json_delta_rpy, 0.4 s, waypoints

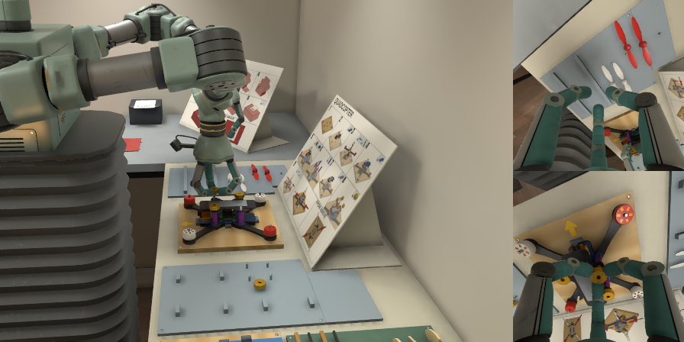R 411 34 67, 0 0 -100, 75 66 0, 17, tips 0 -17 131, 15 8 132, -15 7 131. L 448 304 131, 0 0 -100, 100 -5 0, 25, tips 0 21 147, 18 -10 147, -18 -10 146. Base. Camera 364 -1097 572, 12 92 -37, 99 -12 2

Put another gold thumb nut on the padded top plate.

{"right": {"position": {"x": 0.0, "y": -0.7, "z": -5.6}, "rotation": {"roll": 0.0, "pitch": 0.0, "yaw": -0.1}, "grip": 0.02, "thumb": {"thumb_x": 0.0, "thumb_y": 5.4, "thumb_z": -3.4}, "index": {"index_x": -9.3, "index_y": -4.9, "index_z": -6.3}, "middle": {"middle_x": 8.0, "middle_y": -3.8, "middle_z": -4.8}}, "left": {"position": {"x": 0.0, "y": 0.0, "z": -0.1}, "rotation": {"roll": 0.1, "pitch": 0.0, "yaw": 0.0}, "thumb": {"thumb_x": 0.0, "thumb_y": -0.3, "thumb_z": -0.2}, "index": {"index_x": 0.4, "index_y": 0.3, "index_z": -0.7}, "middle": {"middle_x": -0.2, "middle_y": 0.0, "middle_z": 0.0}}, "base": {"forward": 0.1, "left": 0.0, "turn_left": 0.0}}
